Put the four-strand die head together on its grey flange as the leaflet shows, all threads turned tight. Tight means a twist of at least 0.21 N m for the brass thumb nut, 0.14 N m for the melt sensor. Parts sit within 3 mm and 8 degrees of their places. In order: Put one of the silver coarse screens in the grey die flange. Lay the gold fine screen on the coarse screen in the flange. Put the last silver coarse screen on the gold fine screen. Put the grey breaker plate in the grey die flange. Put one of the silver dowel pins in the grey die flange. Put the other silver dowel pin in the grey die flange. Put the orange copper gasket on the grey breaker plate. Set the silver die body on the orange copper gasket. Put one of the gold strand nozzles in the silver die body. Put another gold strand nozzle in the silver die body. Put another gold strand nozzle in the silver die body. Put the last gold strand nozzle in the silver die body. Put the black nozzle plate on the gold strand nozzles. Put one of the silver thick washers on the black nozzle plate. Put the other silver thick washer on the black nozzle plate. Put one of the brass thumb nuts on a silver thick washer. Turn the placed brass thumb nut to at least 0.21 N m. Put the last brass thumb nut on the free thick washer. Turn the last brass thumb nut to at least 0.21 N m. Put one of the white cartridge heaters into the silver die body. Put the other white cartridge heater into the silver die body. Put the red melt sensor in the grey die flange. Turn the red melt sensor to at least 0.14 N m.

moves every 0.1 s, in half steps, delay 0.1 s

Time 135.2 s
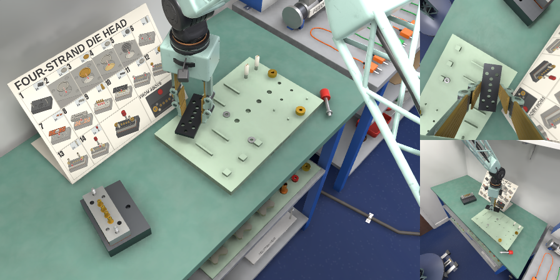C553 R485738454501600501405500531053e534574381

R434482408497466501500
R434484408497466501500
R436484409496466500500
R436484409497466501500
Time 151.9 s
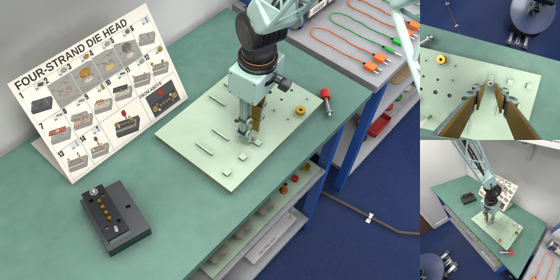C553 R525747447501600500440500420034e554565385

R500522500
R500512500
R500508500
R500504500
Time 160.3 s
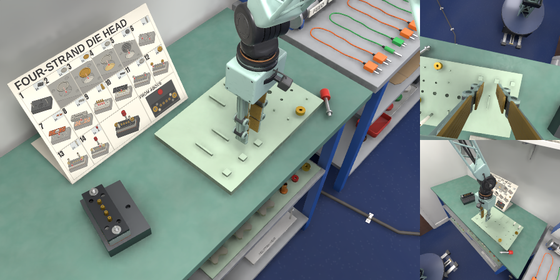C553 R525734439499600499436499423040e555555375

R591508575501496498500
R591508575503496497500
R590508572503496497500
R589508570503496497500
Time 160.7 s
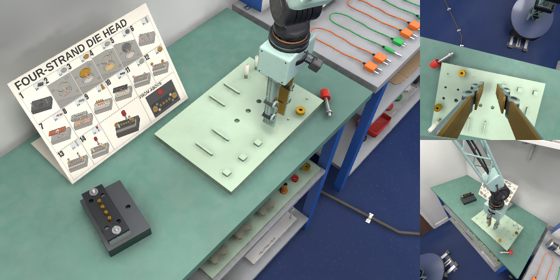C553 R543736454499600499438499422040e567559384

R583510569
R572512559503498497500
R552518544
R532522526503498497500
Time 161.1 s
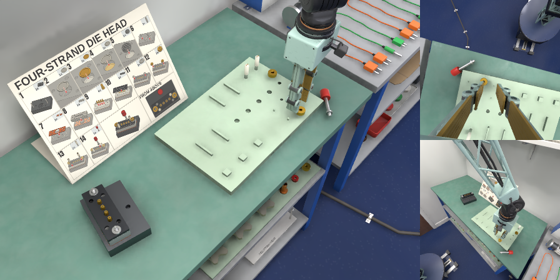C553 R560738467499600499440499420040e578564392

R514518513
R506512505
R502508501
R500506500
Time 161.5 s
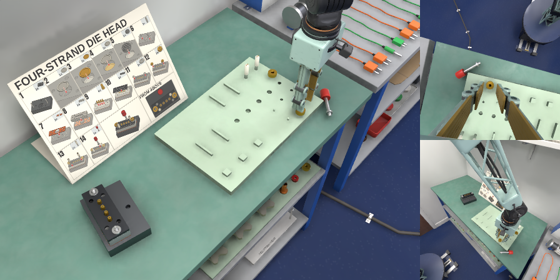C553 R563741470500600500440500420040e580567395

hold
hold
hold
R498516499
R497534501
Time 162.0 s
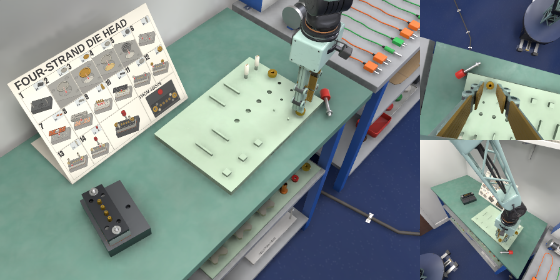C553 R563742470500600500440501420040e580567395

R497538501
R500526500
R501514498
R500510500
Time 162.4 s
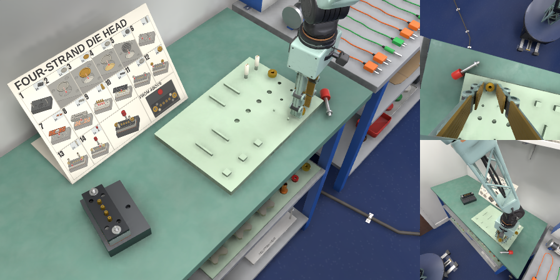C553 R563748470500600500440500420040e579571398

hold
hold
R500500500500500500460
hold
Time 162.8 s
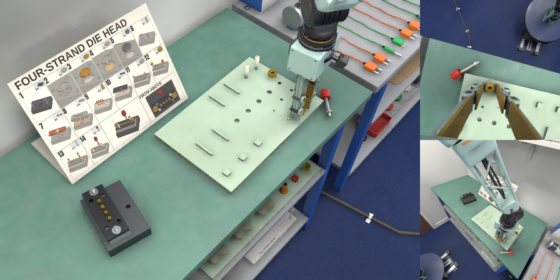C553 R563749470500600500440501420040e579572399

hold
hold
hold
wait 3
R500482500
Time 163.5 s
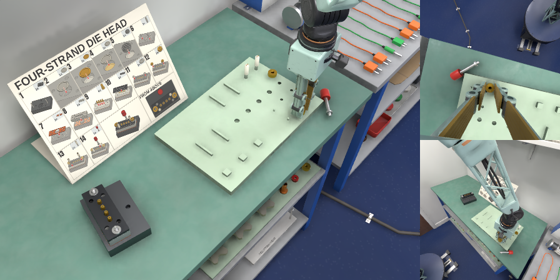C553 R563749470500600500440500420027e579572399

R496466498
R477460487500494500500
R454470475498486499500
R428480460498474499500
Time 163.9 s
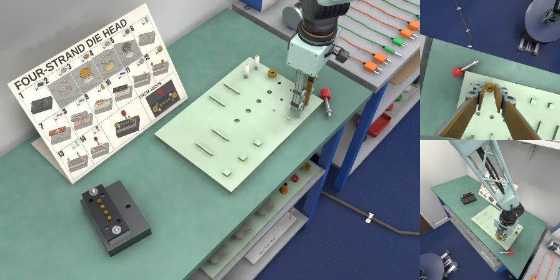C553 R560744469500600501442501418027e579568396

R410482452498466499500
R397488446500462500500
R396486443499462502500
R396486443499462502500
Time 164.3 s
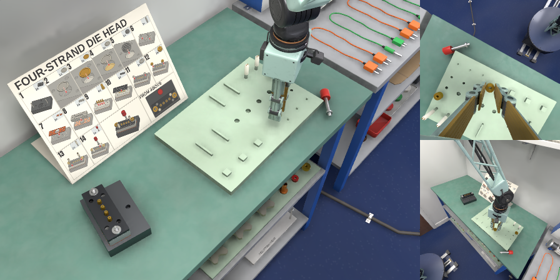C553 R541740459501600501464502407027e567564389

R398486444497462503500
R396488443497460503500
R398488444497460503500
R396486443497462503500
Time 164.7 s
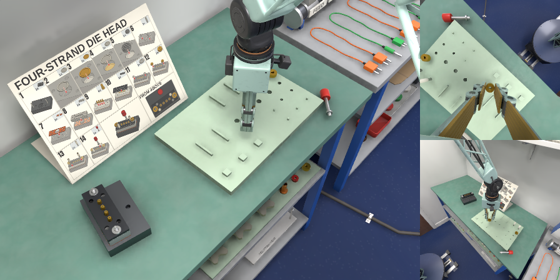C553 R520737447501600501491501400027e554561381

R397486446499462502500
R397486446499462502500
R398486444499462502500
R398486444497462503500
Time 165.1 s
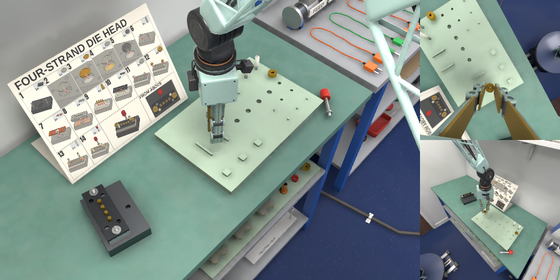C553 R499735436501600501519501402027e542560373

R396488443497462503500
R395488445497462503500
R396488443499462502500
R397486446499460502500
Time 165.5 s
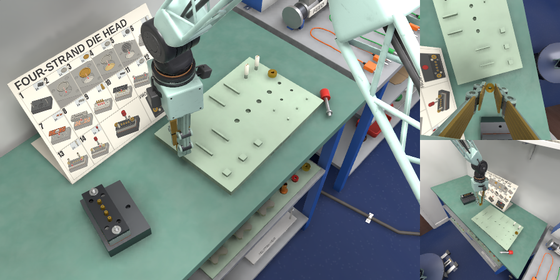C553 R477732424501600500545500411027e530560364

R398486444498460504500
R397486446498462504500
R398486444498462504500
R395488445499462502500
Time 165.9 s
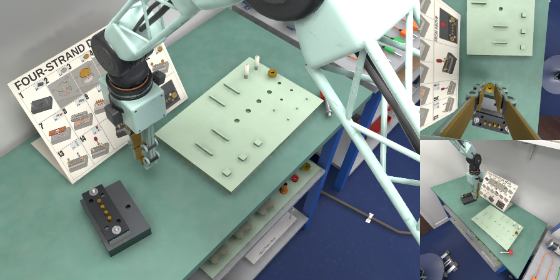C553 R456729413501600500568500427027e519562356

R398490444499462502500
R404492449498464504500
R415494454498468504500
R438504467498478504500
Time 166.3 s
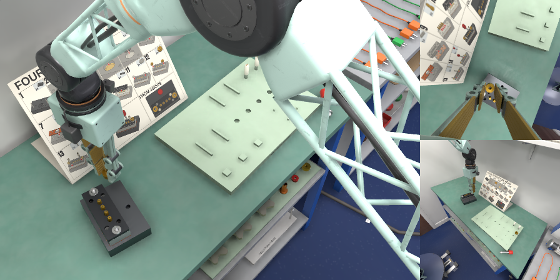C553 R436727402501600500585499447027e508566348

R460514477499488502500
R481516489498494504500
R491510496
R497506501
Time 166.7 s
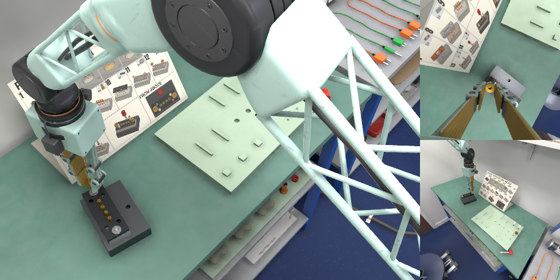C553 R428729397501600500589499455027e502570345

R499506502
hold
hold
hold
R501510498
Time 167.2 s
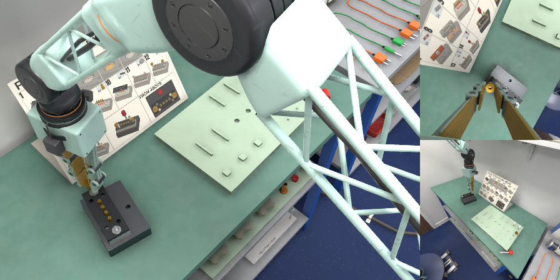C553 R428730397500600500589500455027e502570346

R501520498
R500522500502500501500
R500516500
R500510500
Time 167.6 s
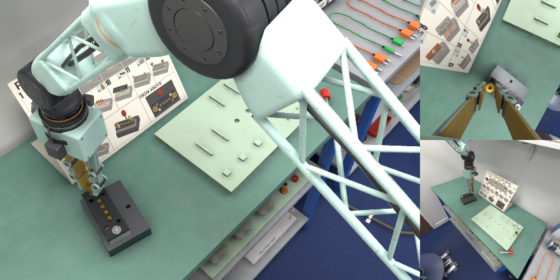C553 R428734397500600500589500455027e501571346

R500510500
hold
hold
R500502500500534500500
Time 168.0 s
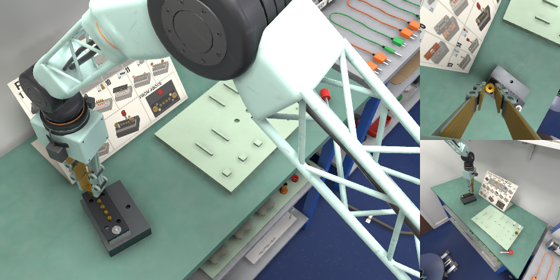C553 R428735397500600500589500455027e501572346

R500502500500568500500
R500502500500586500500
R500502500500586500500
R500502500500586500500
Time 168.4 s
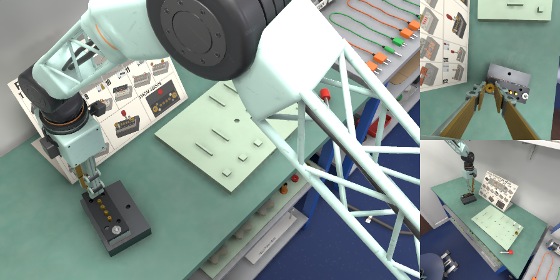C553 R428735397500600501560501420027e501572346

R500502500500586500500
R500502500500586500500
R500502500499584502500
R502502501499584502500
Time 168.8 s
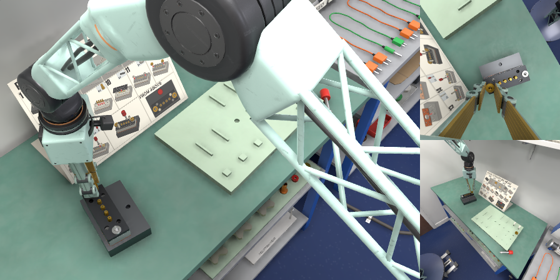C553 R428735397500600501502501400027e501572346

R502502501500586500500
R500502500498586499500
R500502500498584499500
R500502500499584502500
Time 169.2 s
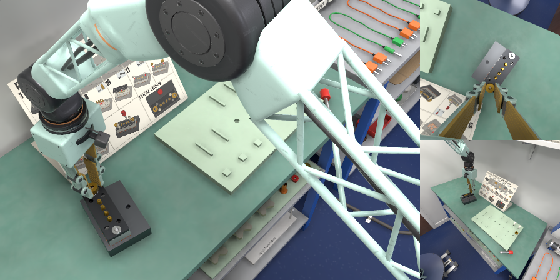C553 R428735398500600500444500417027e501572346

R500502500500586500500
R500502500500586500500
R501502498500586500500
R501502498499584502500
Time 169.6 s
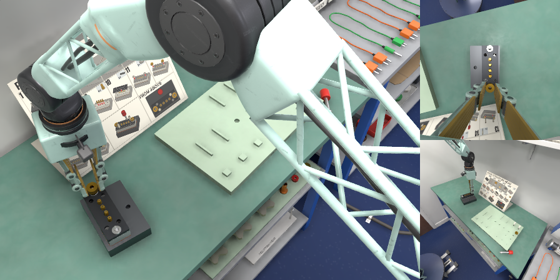C553 R428735398500600500406500465027e501572346

R500502500500584500500
R500502500499584502500
R501502498499584502500
R500502500499586502500
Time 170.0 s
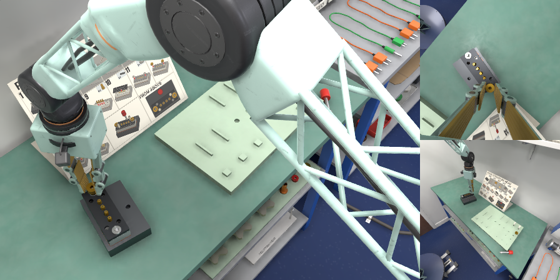C553 R428735398500600501403500525027e501572346

R500502500498584499500
R500502500500584500500
R501502498500584500500
R501502498500586500500
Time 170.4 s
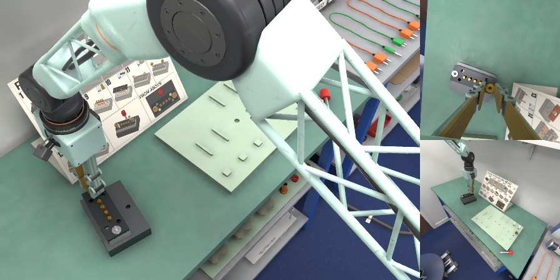C553 R428735398500600501435500576027e501572346

R501502498500586500500
R500500500499586502500
R500500500499584502500
R500500500500584500500
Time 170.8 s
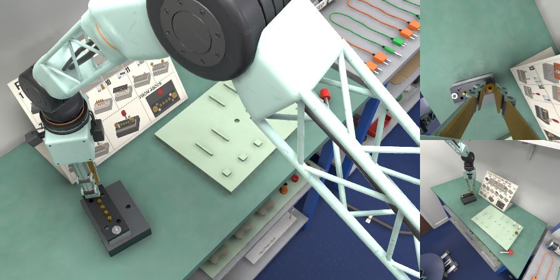C553 R428735397500600500491500600027e501572346

R500500500500580500500
R500500500500552500500
hold
R500500500500502500500
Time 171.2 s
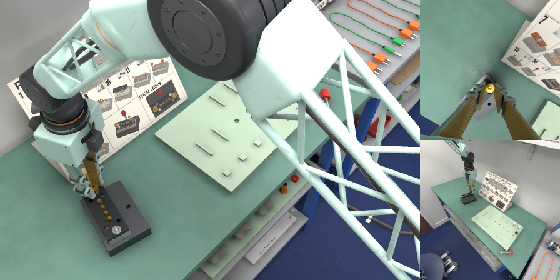C553 R428735397500600501536500593027e501572346

hold
R500500500500500500510
R500500500500500500508
hold
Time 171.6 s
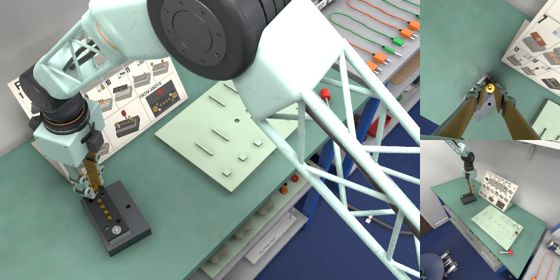C553 R428735397500600500536500593027e501572346

hold
hold
hold
R500500500500494500500
R500500500500466500500
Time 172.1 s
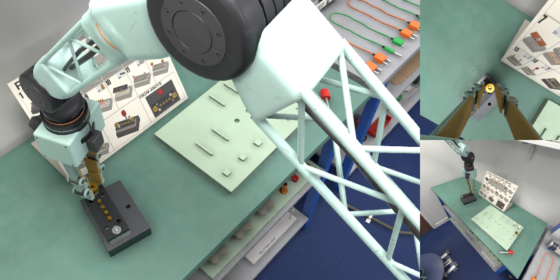C553 R428735397500600500536500593035e501572346

R500500500500436500500
R500500500500418500500
R500500500500416500500
R500500500500416500500
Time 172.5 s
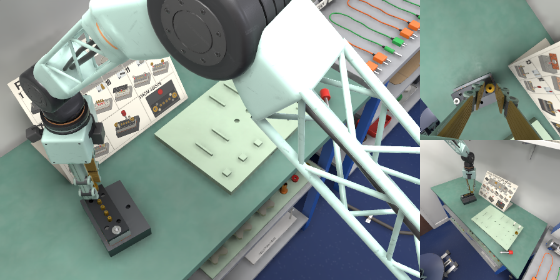C553 R428735397500600500491500600035e501572346

R500500500500416500500
R500500500501416498500
R500500500501416498500
R498502499500416500500
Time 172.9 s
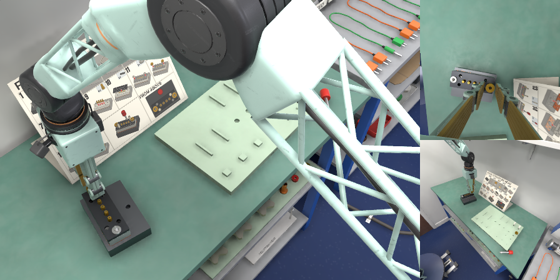C553 R428735397500600500436500577035e501572346

R500500500500416500500
R500500500500416500500
R500500500500416500500
R500500500500418500500
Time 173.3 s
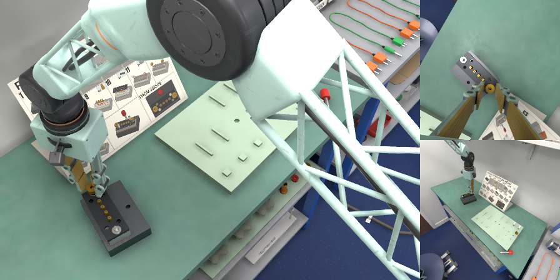C553 R428735397500600501403500526035e501572346

R500500500500418500500
R500500500500416500500
R500500500501416498500
R500500500501416498500
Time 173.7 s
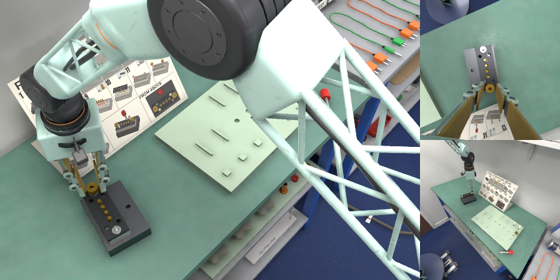C553 R428735397500600500406500467035e501572346

R500500500500416500500
R500500500500416500500
R500500500500416500500
R498500499500416500500
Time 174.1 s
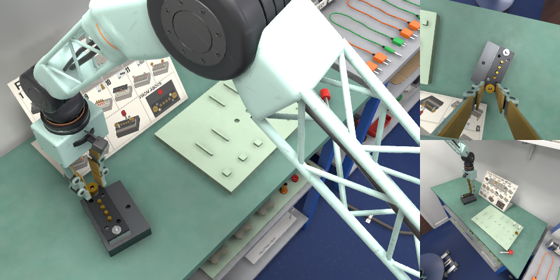C553 R428735397500600500442500419035e501572346

R500500500500416500500
R500500500500418500500
R500500500501416498500
R502500501501416498500
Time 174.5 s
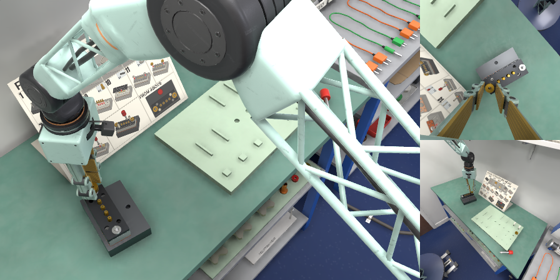C553 R428735397500600500498500400035e501572346

R500500500500416500500
R500500500500416500500
R500500500500418500500
R500502500500418500500
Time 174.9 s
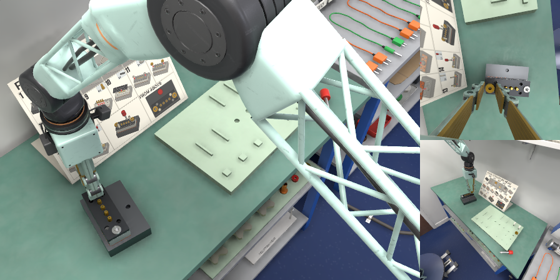C553 R428735397500600500556500417035e501572346

R502500501500416500500
R500500500500416500500
R498500499500416500500
R500498500500416500500
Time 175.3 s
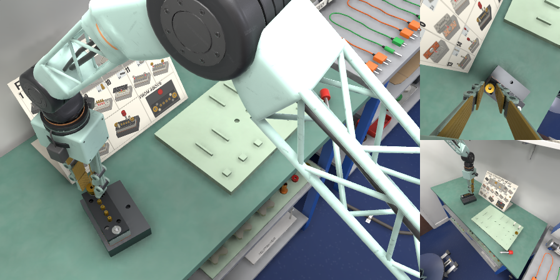C553 R428735397500600500593500464035e501572346

R500500500500416500500
R500500500500416500500
R500500500501418498500
R500500500501438498500
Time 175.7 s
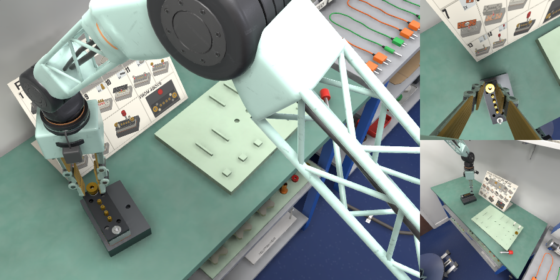C553 R428735397500600500597500523035e501572346

R500500500500470500500
hold
R500500500500500500465
hold
